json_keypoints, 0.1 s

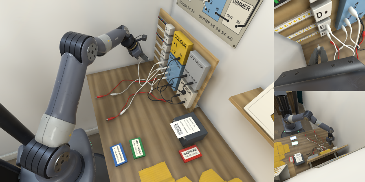R 589 443 127, 63 -9 -78, -14 -99 0, 11. Base. Camera 267 -258 719, 24 61 -76, 94 -33 2
{"arm": {"points": [513.6, 453.6, 220.4, 590.9, 458.3, 127.4, 586.6, 428.0, 127.4]}, "base": [0.0, 0.0, 0.000]}

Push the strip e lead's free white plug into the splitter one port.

{"arm": {"points": [496.9, 428.5, 261.9, 572.2, 432.0, 168.0, 570.6, 412.1, 168.1]}}
